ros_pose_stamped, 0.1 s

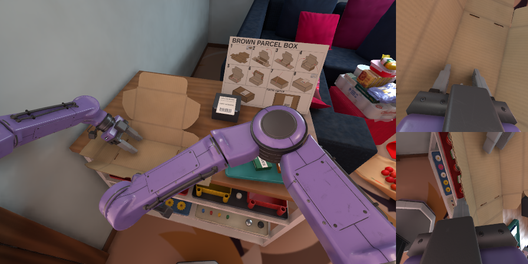R 385 150 835, 57 4 -82, 79 -30 53, 0. L 574 225 821, -9 -58 -81, -99 15 0, 53. Base. Head -2 48. Camera 125 -5 1380, 67 -3 -74, -4 -100 0
right_pose: {position: {x: 0.3849, y: 0.1497, z: 0.8346}, orientation: {x: 0.765, y: 0.570, z: 0.250, w: 0.162}}
right_gripper: {position: 0.0000}
left_pose: {position: {x: 0.5741, y: 0.2247, z: 0.8206}, orientation: {x: 0.618, y: -0.722, z: 0.203, w: 0.235}}
left_gripper: {position: 0.0527}
base: {forward: 0.0000, left: 0.0000, turn_left: 0.000}
head: {pan: -0.043, tilt: 0.841}

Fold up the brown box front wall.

right_pose: {position: {x: 0.4171, y: 0.1425, z: 0.8548}, orientation: {x: 0.771, y: 0.574, z: 0.234, w: 0.149}}
left_pose: {position: {x: 0.5733, y: 0.2268, z: 0.8097}, orientation: {x: 0.619, y: -0.723, z: 0.200, w: 0.233}}
left_gripper: {position: 0.0526}
base: {forward: 0.0001, left: 0.0000, turn_left: 0.000}
head: {pan: -0.045, tilt: 0.840}
